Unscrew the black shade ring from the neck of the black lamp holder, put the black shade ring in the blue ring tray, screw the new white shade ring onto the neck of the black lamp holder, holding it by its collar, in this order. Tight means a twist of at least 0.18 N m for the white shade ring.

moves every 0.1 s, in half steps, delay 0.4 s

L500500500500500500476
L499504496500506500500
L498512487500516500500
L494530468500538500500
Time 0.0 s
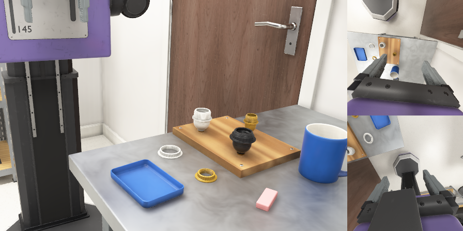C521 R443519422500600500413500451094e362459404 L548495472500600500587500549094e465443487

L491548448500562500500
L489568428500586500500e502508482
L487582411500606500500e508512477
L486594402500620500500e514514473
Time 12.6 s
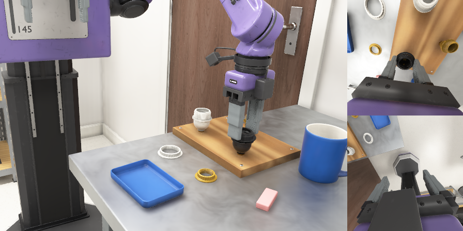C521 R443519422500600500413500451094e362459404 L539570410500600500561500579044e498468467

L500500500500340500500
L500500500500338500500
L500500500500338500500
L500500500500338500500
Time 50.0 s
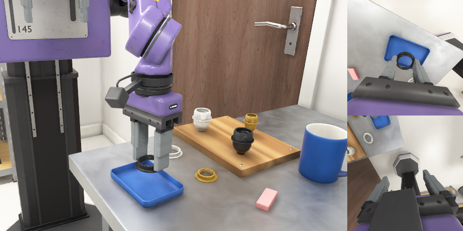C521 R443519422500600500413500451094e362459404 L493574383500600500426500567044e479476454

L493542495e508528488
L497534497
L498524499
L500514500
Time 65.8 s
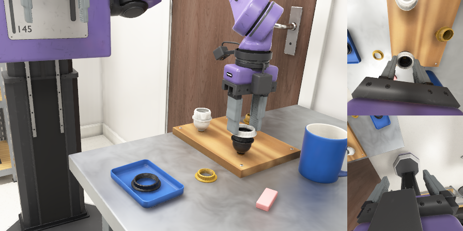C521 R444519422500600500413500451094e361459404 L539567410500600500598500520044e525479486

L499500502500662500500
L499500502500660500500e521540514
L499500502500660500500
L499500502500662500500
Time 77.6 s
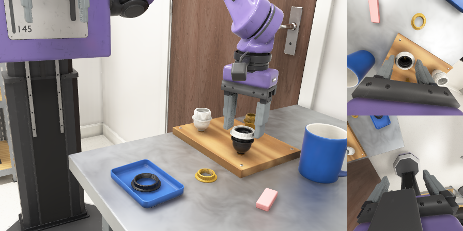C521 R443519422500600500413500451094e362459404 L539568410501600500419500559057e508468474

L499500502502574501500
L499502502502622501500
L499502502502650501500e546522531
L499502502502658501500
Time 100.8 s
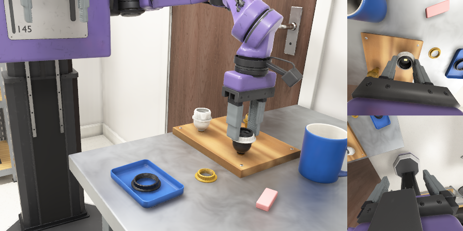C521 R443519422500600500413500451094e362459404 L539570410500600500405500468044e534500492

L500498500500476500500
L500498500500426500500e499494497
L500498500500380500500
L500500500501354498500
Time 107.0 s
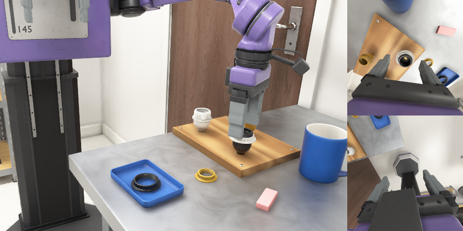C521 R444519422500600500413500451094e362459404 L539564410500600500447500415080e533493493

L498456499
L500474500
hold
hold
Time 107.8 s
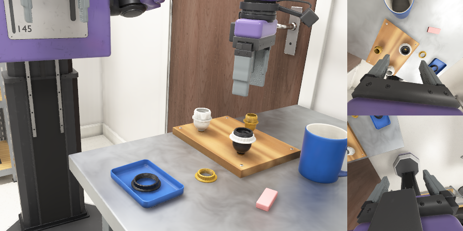C521 R443519422500600500413500451094e362459404 L539545410500600500447500415080e531486494

hold
hold
hold
hold
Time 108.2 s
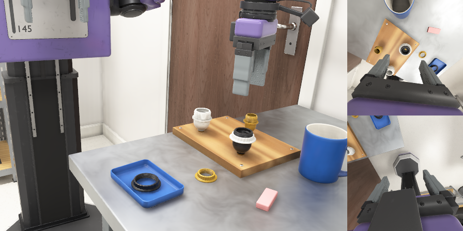C521 R443519422500600500413500451094e362459404 L539545410500600500447500415080e531486494

hold
hold
hold
hold
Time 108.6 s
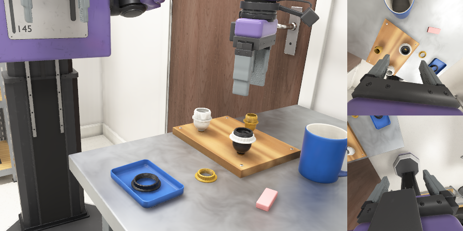C521 R443519422500600500413500451094e362459404 L539545410500600500447500415080e531486494

done
